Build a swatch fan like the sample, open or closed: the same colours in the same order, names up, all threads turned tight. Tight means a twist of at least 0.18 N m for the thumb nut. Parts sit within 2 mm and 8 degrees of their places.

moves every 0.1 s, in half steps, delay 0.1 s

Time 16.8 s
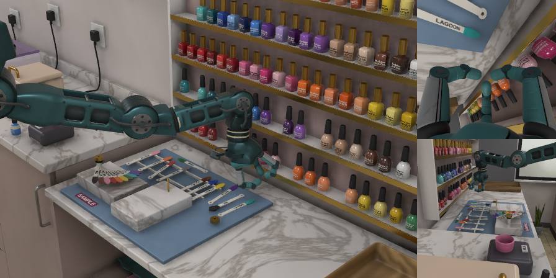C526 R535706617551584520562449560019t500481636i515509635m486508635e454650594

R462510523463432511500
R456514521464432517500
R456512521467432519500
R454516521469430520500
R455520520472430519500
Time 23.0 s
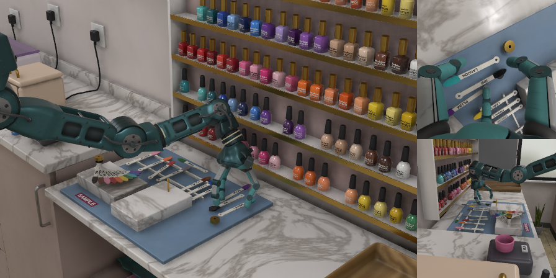C526 R511718611484593466403491521084t500449652i544525653m457525653e445667605

R512506504
R506506502m496502500
hold
hold
hold
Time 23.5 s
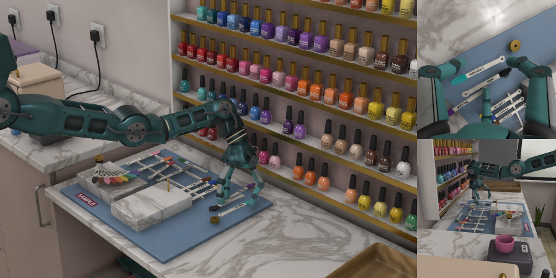C526 R514718612484593466403492521085t500449652i544525653m456525652e447661606

hold
hold
hold
hold
hold
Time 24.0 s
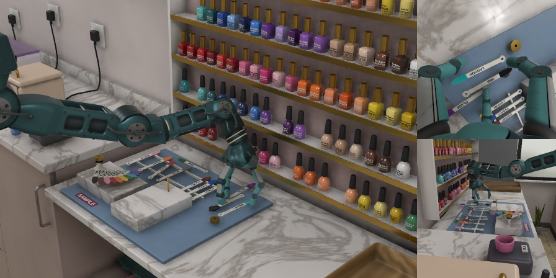C526 R514718612485593466403492522085t500449652i544525653m456526652e447661606

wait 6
Rm498501501
hold
hold
R500490500500500500500
R501476503500502500500
R506468519505512493500m499500500
R510470541510524485500m501499499
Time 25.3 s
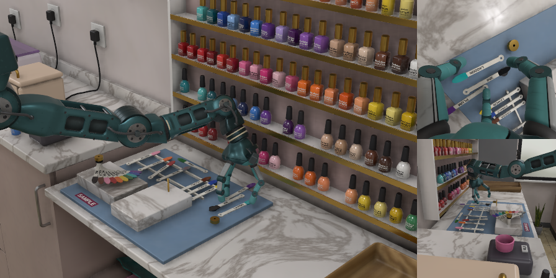C526 R515716613484593467403492523086t500449652i544525653m454526653e447661606

R511482561522534476500
R509498575529538472500t500503500i498499500m502499499
R501520576534528480500t500508498i493496497m506497500
R495530570532514488500t500512492i490494492m510494493
R490528556523500494500t500512490i490494490m510494492
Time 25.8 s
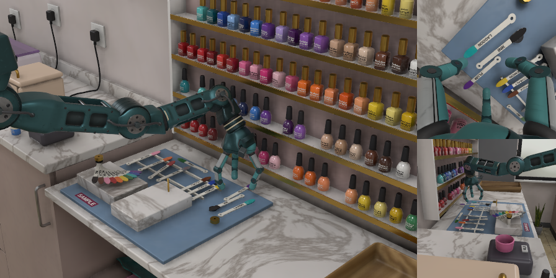C526 R517715630496600491411501546077t500454651i540523651m458524652e447657610

R492516540513492495500t500511487i490494487m510494488
R495506521506492495500t500511491i490494491m510494489
Ri490494494m510494492
Rt500505498i491495498m509495496
Ri495497499m508495499
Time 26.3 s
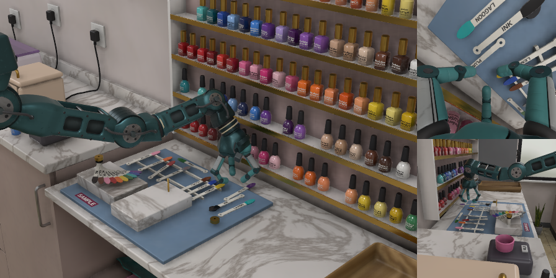C526 R515718637500600500410500543040t500471637i524514637m475514637e443664611

Rt500503500i495497500m505497500
R500500500t500505500i496498500m504497500
Rt500506500m503498500
hold
Rt500504500
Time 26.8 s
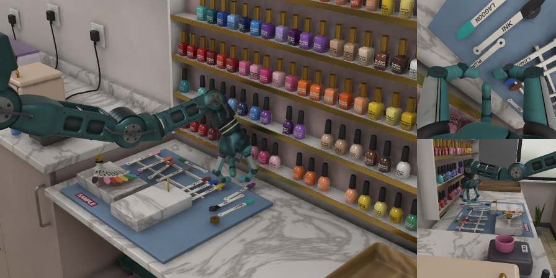C526 R515718637500600500410500543025t500478637i517510636m483510637e443664611

Rt500501499i497498499m503498499
Rt500501500i499500500m501500500
Rt500501499i498499499m502499499
Rt500501500i501501500m499501500
hold
Ri501501501
R501498498t500495500i505503500m495503500
R501496496498498496500t500489501i510506500m490506500
R499492487494496491500t500486503i514508504m486508504
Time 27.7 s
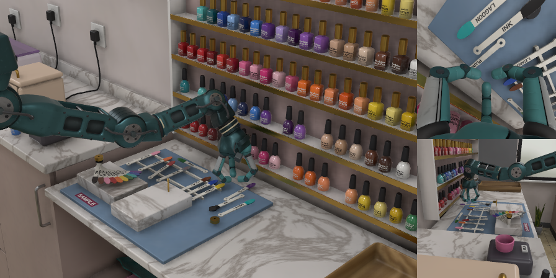C526 R515718637500600500410500543022t500481636i516509636m484509636e443664611

R496488478491494484500t500486509i516509512m484509512
R495480462485488475500t500484515i513507514m487507514
R491470443478482465500t500484512i511506510m489506510
R485468427469480464500i510506506m490506506
R483474423460480470500i507504503m493504503
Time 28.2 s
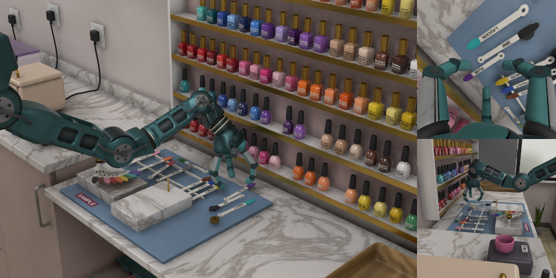C526 R515714629518598490408520534070t500456651i537522650m463522650e435679607

R488486433458484480500t500498500
R491498450462488488500t500498500
R494502469476494493500
R496502488488498496500
hold
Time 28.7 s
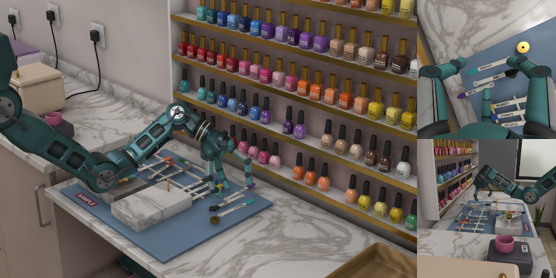C526 R513710614537587466411543513085t500450652i544525653m456525653e425692602

hold
hold
R502514501
R500526500
R500530500
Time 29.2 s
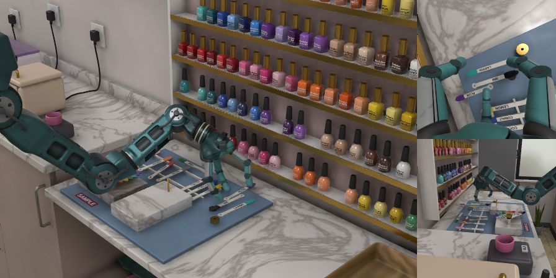C526 R513712614537586464411543512085t500450652i544525653m456525653e424692602

R500522500
R500518500
R500512500
R500506500
R498506499
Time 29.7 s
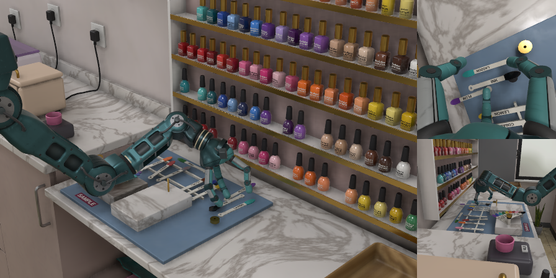C526 R513716614537586464411543512084t500450652i544525653m457525652e423694601

R494506498
R486504495
R480504494
R476504493m498501500
R472502491
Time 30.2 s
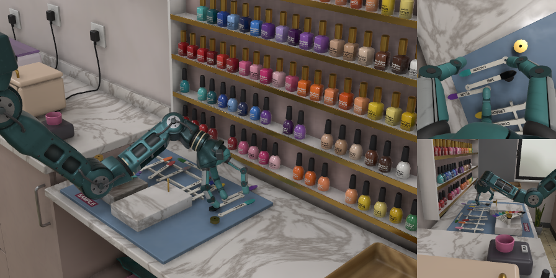C526 R510716613537586465411544512084t500450652i544525653m457525652e421695600

R471502489m497502500
R471502489
R471502492
R471502492
R473502493m497502501
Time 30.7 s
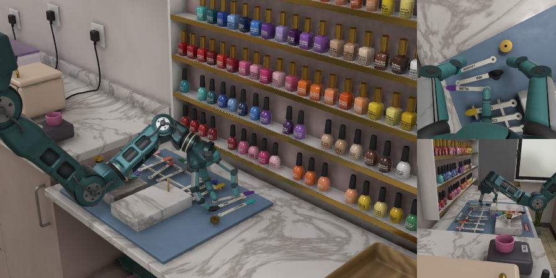C526 R503716611537586465411544513084t500450652i544525653m457525652e417699598

R476504493
R482504495
R488504496
hold
hold
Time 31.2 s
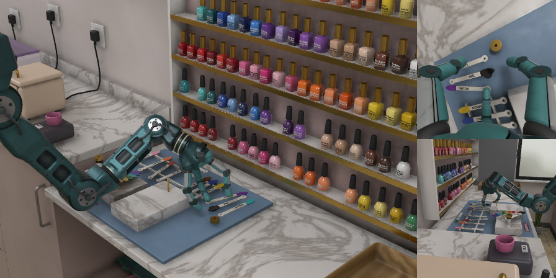C526 R498716610537586465411544513084t500450652i544525653m457525653e413702597

hold
Rm496502500
hold
hold
Rm495503501
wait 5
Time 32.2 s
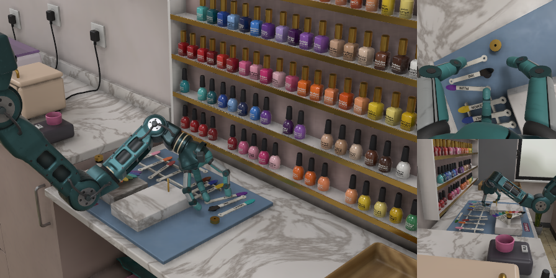C526 R498716610537586465411544512085t500450652i544525653m456525653e413702597

hold
hold
Rm495503500
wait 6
Rm496502500
hold
hold
hold
Rm496502501
hold
hold
hold
hold
Rm496502501
hold
hold
hold
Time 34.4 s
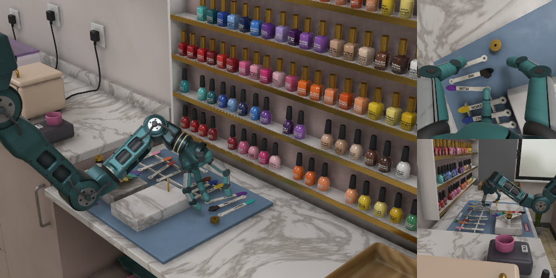C526 R498716610537586465411544512085t500450653i544525653m456525653e413702597

hold
hold
hold
hold
hold
hold
Rm495503500
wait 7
Rm496502500
hold
hold
hold
hold
Rm496502501
hold
hold
hold
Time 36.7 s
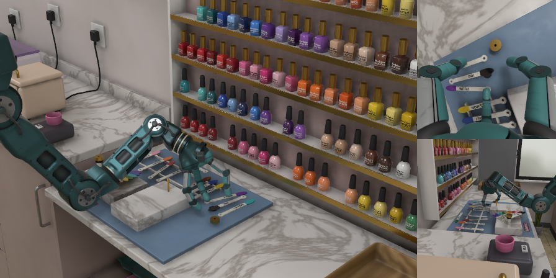C526 R498716610537586465411544512085t500450653i544525653m456525652e413702597

hold
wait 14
R500490500500500500500
R502478501502502501500
R509474504509510504500m499501500
R516478509520518509500m502499500
